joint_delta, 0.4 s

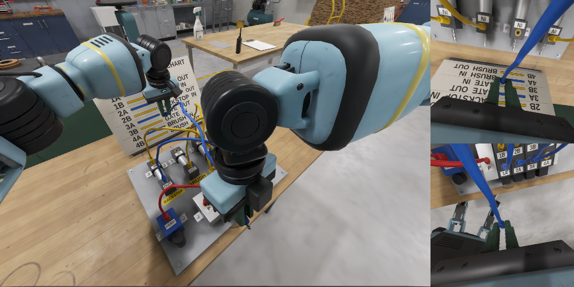R joints 138 18 -94 121 120 -89 60, 304 -54 196, -18 -15 -97, 64 -77 0, 12. L joints 123 16 -92 52 85 -90 -111, 686 184 158, 13 10 -99, -56 83 1, 12. Torso joints 398. Base. Head 0 46. Camera 198 -2 495, 69 0 -72, 0 -100 0

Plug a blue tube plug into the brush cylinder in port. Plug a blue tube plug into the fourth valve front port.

R500501499499500499499488 L500499500499500501499488 B502493486
